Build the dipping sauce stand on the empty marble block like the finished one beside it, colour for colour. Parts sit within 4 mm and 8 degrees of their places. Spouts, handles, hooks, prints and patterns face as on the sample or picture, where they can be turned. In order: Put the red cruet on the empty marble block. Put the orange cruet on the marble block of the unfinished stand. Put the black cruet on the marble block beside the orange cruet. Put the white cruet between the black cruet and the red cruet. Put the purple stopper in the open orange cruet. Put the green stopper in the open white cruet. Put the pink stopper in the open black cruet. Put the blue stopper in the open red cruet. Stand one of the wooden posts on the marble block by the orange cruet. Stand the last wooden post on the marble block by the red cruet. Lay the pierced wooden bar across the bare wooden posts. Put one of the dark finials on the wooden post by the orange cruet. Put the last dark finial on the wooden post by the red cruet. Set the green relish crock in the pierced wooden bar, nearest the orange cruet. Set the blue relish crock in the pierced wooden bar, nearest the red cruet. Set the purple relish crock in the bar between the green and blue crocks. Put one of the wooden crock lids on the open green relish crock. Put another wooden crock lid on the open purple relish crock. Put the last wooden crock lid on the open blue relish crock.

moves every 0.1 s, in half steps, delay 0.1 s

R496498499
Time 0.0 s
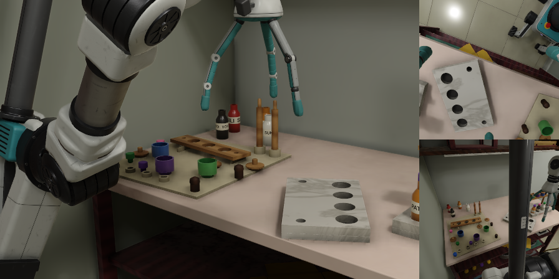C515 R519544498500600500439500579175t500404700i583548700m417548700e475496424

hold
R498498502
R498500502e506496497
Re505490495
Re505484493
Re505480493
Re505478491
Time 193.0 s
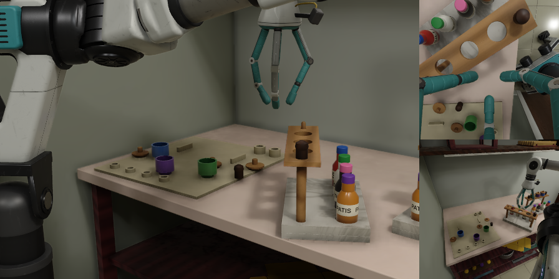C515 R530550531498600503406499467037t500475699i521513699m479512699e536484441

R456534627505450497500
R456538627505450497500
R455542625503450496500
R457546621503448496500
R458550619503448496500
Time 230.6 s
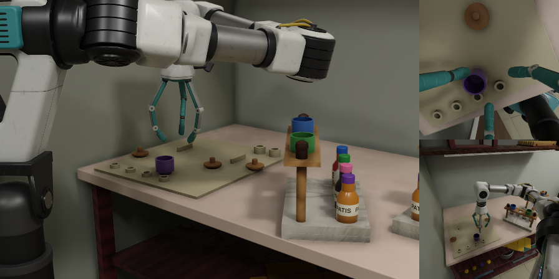C515 R472584592496600504490504401062t500463699i532519699m467519699e540528534

R466538516
R485524504502492500500
hold
hold
hold
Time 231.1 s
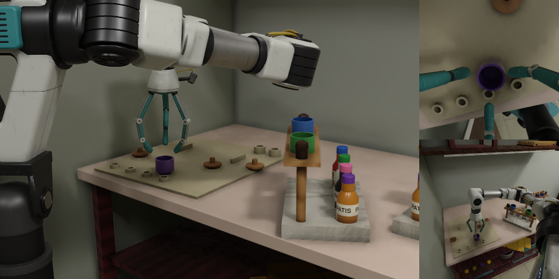C515 R467591596495600505499505400062t500463699i532519699m467519699e538531536

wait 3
R498506498
R499518496
R499532496
R499542496
R498542498
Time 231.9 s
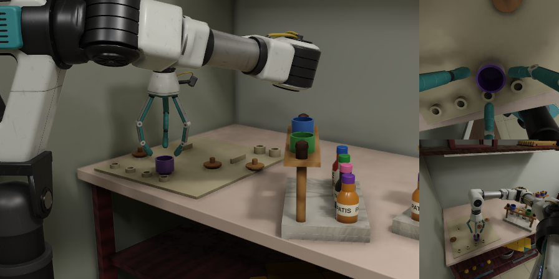C515 R467594595495600505499505400062t500463699i532519699m467519699e538532535

R498536498
R498524498
hold
hold
Rt500502500i498499500m502499500
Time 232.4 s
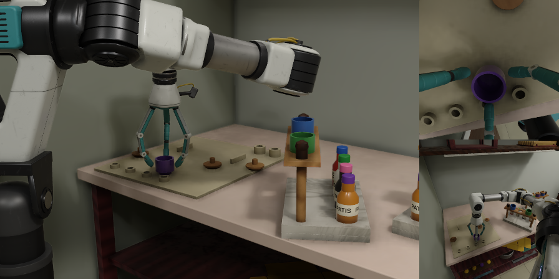C515 R467600595495600505499505400062t500463699i532519699m467519699e538534535

Rt500504500i496498500m504498500
hold
Rt500504500i497498500m504497500
Rt500504500i497498500m504497500
Ri497498500m504497500
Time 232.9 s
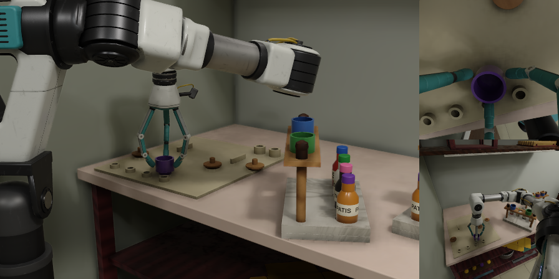C515 R467600595495600506499505400051t500468699i528516699m473516699e538534535

Rt500504500i497498500m504498500
Rt500504500i497498500m504498500
Rt500499501i497498501m500501500
Rt500502500i496497500m505497499
Rt500507498i490494497m511493497
Rt500513496i485491495m517490495
Ri485491495
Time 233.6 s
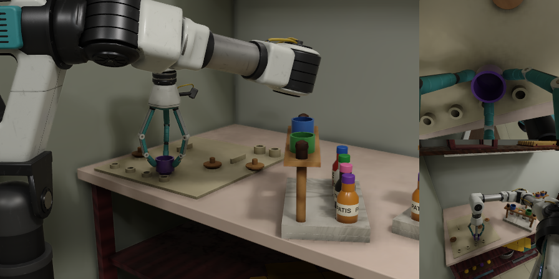C515 R467600595495600506499505400044t500471699i525514699m476514699e538534535

hold
hold
R498476498
R498454498500504500500
R501426496500508500500
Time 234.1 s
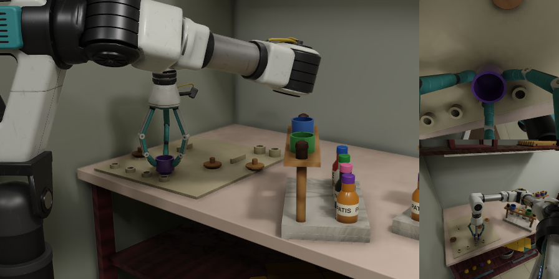C515 R467599595495600505499505400043t500472698i524514699m476514699e538534535

R505410491500512500500
R524406475500514500500
R546410458500514500500
R571420437498516500500
R589428421498518500500t500510498m517492495
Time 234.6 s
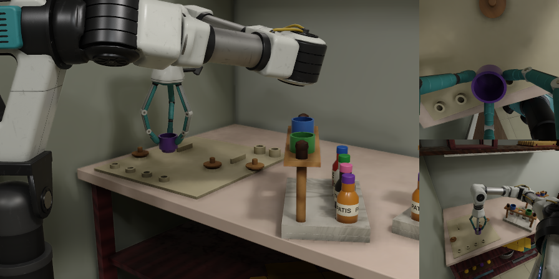C515 R473581590495600506490506401043t500472698i524514699m476514699e542526530

R599434412498520500500
R603440407498520498500
R606442405500520498500
R606446405500520498500
R608448406500520500500
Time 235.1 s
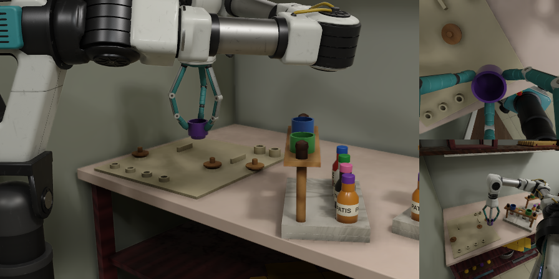C515 R491571575497600506478505403043t500472699i525514699m476514699e551517509

R608450404498520500500
R608452404498520500500
R608454404498520500500e473424329
R608454404498520500500e462434333
R608456404498520500500e453444342
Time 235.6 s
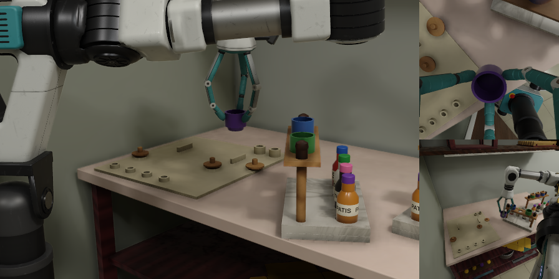C515 R515561555497600506464505407043t500472699i525514699m476514699e550499469

R610458404500522500500e443450353
R610460404500520500500e439460367
R608466404500520498500e438468379
R603474407500520498500e441476399
R578494428498516498500e456488425
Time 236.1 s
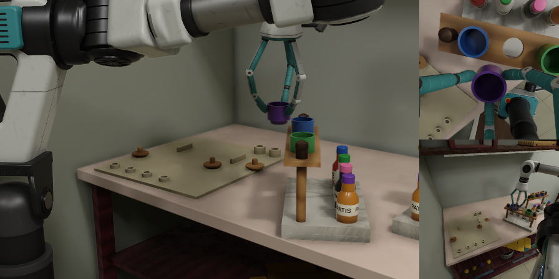C515 R537554537498600507451505413043t500472699i525514699m476514699e539491443

R551512450498512500500
R526532475498508500500i484492495m516491495
R511542491500508500500
R502534498
hold
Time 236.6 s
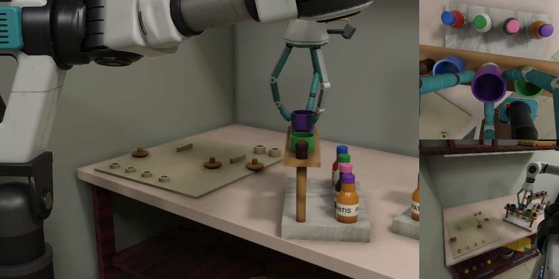C515 R545559530498600507445505416043t500472699i524514699m476514699e535491437

hold
hold
hold
R497502504
R497508506498500500500
R497512506
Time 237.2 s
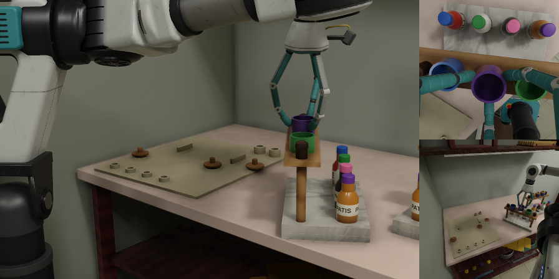C515 R544561531498600507445505417043t500472699i524514699m476514699e535491437

R497512504
R498512502
R496510499
R496514499
R496514499
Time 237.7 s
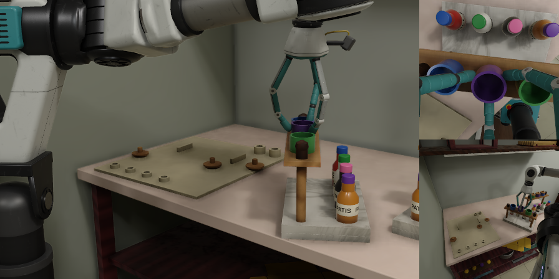C515 R545564531498600506445504417043t500472699i524514699m476514699e536491438

hold
R496504499
Ri486491496m517492495
hold
hold
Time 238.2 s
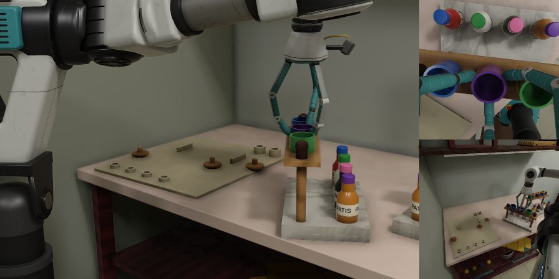C515 R544565531498600506445504417043t500472699i525514699m476514699e536491438

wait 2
R498500500t500505499i492496498m508496498
Rt500499500i500500501m500500501
Ri501500500m499500500
Rt500499500i501501500m499501500
Rt500498500i502501499m499501499
R498498500t500497500i502501500m498501500
Rt500495500i504502500m495503500
hold
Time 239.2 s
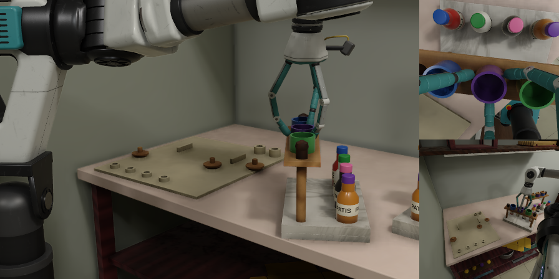C515 R544566531498600506445504417051t500468699i528516699m474516699e536491438

Rt500497501i503502500m496502500
hold
R498488500
R498470500
R498448502500498498500
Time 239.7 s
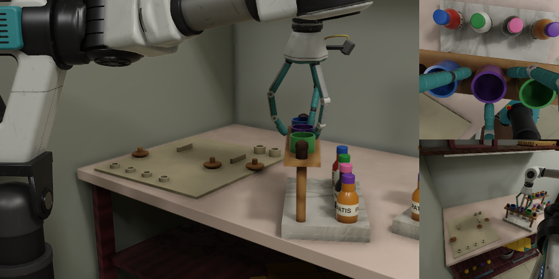C515 R544565531498600506445504417059t500464700i531518699m469518699e536490438

R495428503500496498500e505504507
R492428513498494500500e514504518
R488444531498494500500
R482470560498492500500
R471492595498490500500
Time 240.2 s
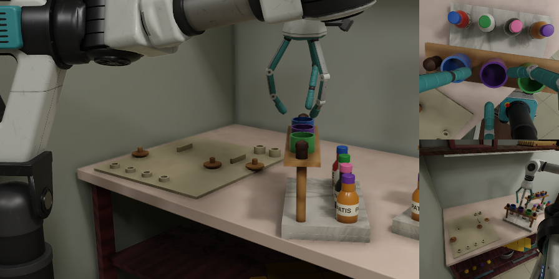C515 R543553534499600505448504415059t500464700i531518699m469518699e539491442

R465506620498486498500t500506500i495498500m504497500
R461518636498486498500t500512500i491495500m509494500
R459524640498486498500t500512500i490494500m510494500
R457528639498486500500t500505500i490494500m510494500
R457530637498486500500t500505500i496498500m504498500
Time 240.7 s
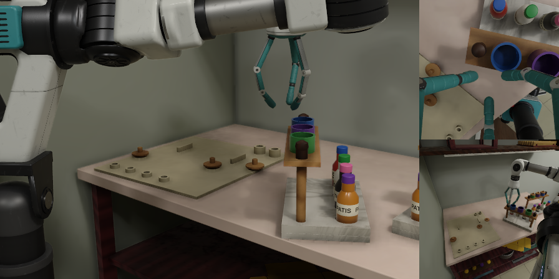C515 R537557559499600503456503410035t500476700i521512699m479512699e550499470

R457532637498486498500t500501500i501500500m501500500
R457538636498486498500t500506499i496497499m505497499
R458544632500486498500t500502500i498499500m502499500e497562643
R461552626500486498500t500504499i496498499m504498499e486556631
R464560616500486498500t500499501i500501501m499501501e480550616
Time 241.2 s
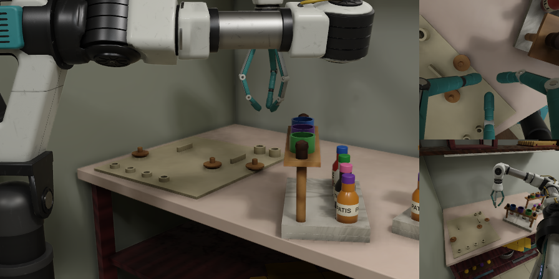C515 R529565586499600502465501406025t500481699i517510699m484509699e552513501

R469572597500486498500t500499500e479544592
R476586573498488498500
R484598546500488498500
R491606523500488498500
R495604509500488498500
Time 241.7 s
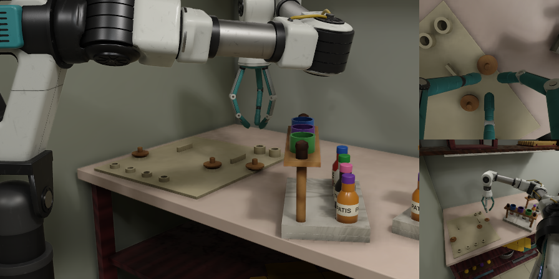C515 R525580600500600500472500404027t500480699i517510700m483510700e549520515

R498590502
R498564500500494500500
R498536498
R496514497
hold
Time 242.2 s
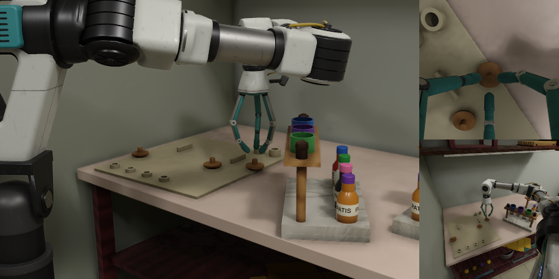C515 R525595601500600500477500403027t500480699i517510700m483510700e548525515

hold
hold
R498512498
R499526496
R499540496
R497542495
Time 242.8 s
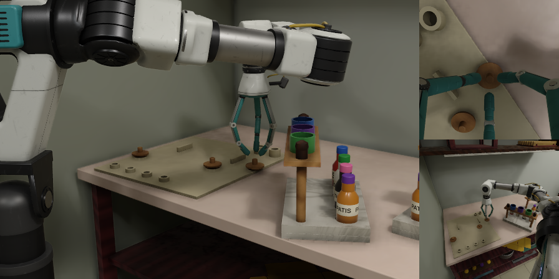C515 R525597601500600500477500403027t500480699i517510700m483510700e548525515

R497530495
R496516497
hold
Rt500502500i497498500m503498500
Rt500504500i495497500m505497500
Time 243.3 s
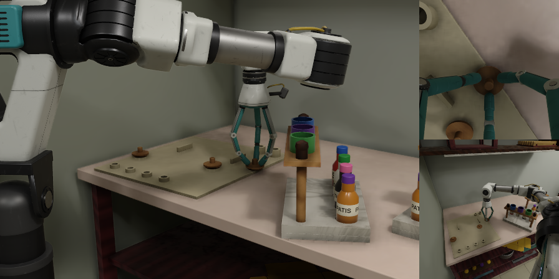C515 R525602600500600500477500403027t500480699i517510700m483510700e548527514

Rt500504500m505497500
Rt500504500i495497500m505497500
Rt500504500i495497500m505497500
Rt500504500i495497500m505497500
Rt500504500i499499499m505497499
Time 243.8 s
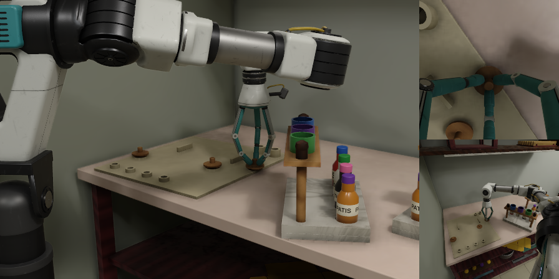C515 R525603600500600500477500403013t500486699i510506700m490506700e548527514

Rt500502499i496497498m504497498
Rt500506498i490494496m509494496
Rt500506497i489494496m509494496
hold
Ri491495497
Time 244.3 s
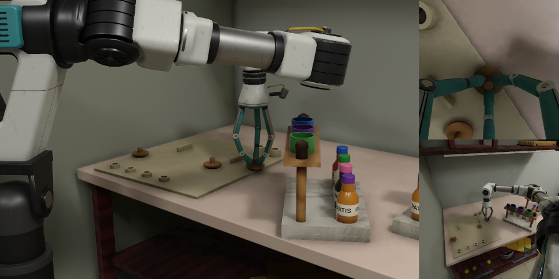C515 R525603600500600500477500403010t500487699i509505700m491505700e548527514

hold
hold
R498476498
R498454498500502500500
R498416500500506500500
R496390497500510500500
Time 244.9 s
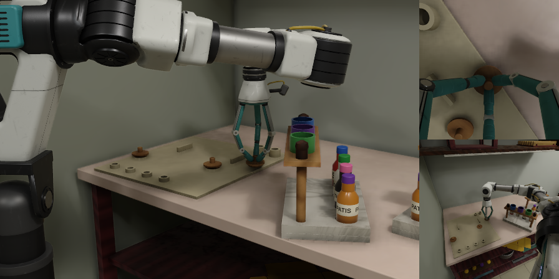C515 R525598600500600500476500403010t500487699i509505700m491505700e548525514

R497368495500514500500
R500364488500516500500
R502372470500516500500
R507384448500514500500
R513398419500514500500
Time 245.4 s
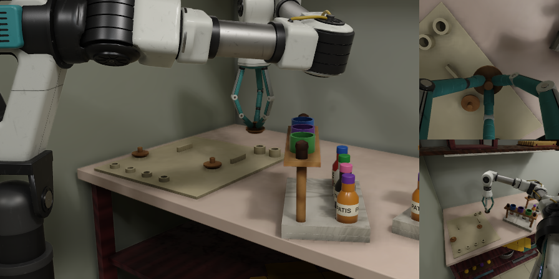C515 R525575598500600500468500405010t500487699i509505700m491505700e549520514

R516408397500516500500
R521420378498516500500
R522430368498518502500
R523442360498516502500
R524450356498518502500
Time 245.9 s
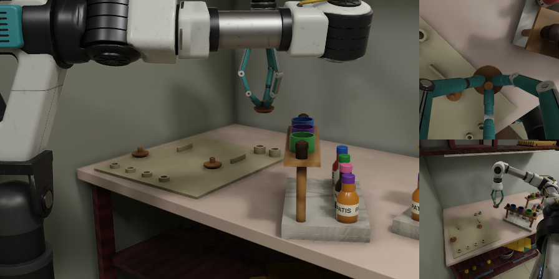C515 R529559578500600501458500409010t500487699i509505700m491505700e553511498

R522456354498516500500e484430336
R522460354498518500500e470432334
R522464354500516500500e456440335
R524466352500518502500
R524468352500516502500
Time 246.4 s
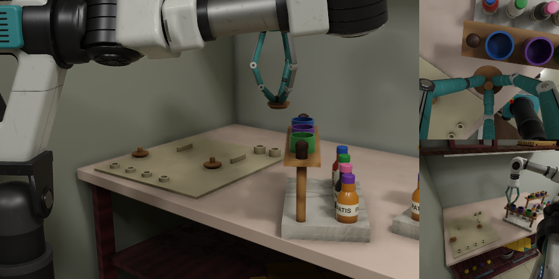C515 R535551549500600500448500415010t500487699i509505700m491505700e550498467

R524472352498518502500
R522478352498516502500e411472351
R521486360498516500500i491495496m509496496e409486365
R517502389498514500500
R510520425
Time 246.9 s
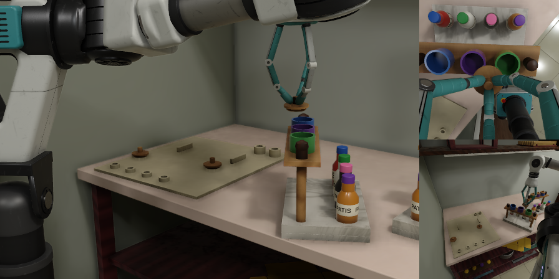C515 R540547519500600500438500422010t500487699i509505699m491505699e531490431

R505538462498508502500
R502546486
R499536496500504500500
R498520500
hold
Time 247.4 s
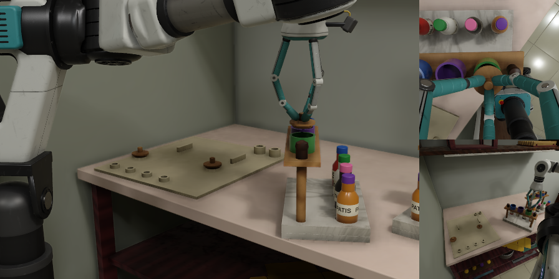C515 R541554514499600500435499424010t500487699i509505699m491505699e527490426

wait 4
R498498502
hold
hold
R497506504496500499500
R497512506494500499500
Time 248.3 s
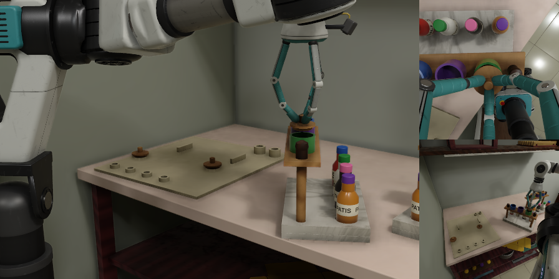C515 R541555514499600500435499424010t500487699i509505699m491505699e527490427

R497516506
R499514504
R498512502
R498510500
R498510500
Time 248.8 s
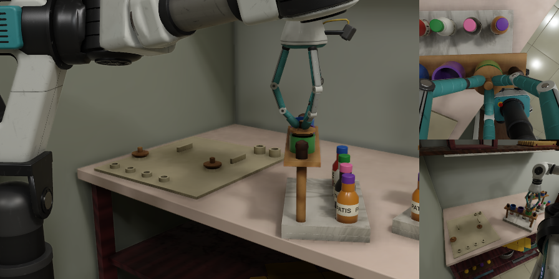C515 R541558514500600497435498424010t500487699i509505699m491505699e529490428

R498510500
R496506499
R496502499
hold
hold
